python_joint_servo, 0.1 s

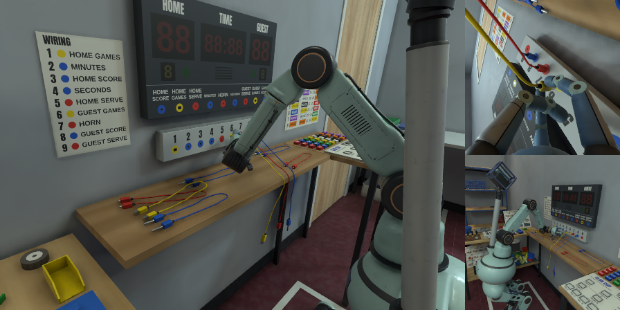R joints -15 28 112 -111 81 61, 564 -86 987, 60 -80 0, 80 60 -1, 21, tips 0 28 101, 13 4 146, -13 3 145. Torso joints 154. Base. Camera -92 719 1262, 62 -72 -32, -74 -67 5
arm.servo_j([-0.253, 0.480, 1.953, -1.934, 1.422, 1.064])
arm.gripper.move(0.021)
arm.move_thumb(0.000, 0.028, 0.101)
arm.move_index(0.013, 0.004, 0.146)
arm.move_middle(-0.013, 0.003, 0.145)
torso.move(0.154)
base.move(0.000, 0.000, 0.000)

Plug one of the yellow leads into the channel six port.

arm.servo_j([-0.249, 0.489, 1.937, -1.942, 1.413, 1.061])
arm.gripper.move(0.006)
arm.move_index(0.002, 0.003, 0.141)
arm.move_middle(-0.002, 0.002, 0.141)
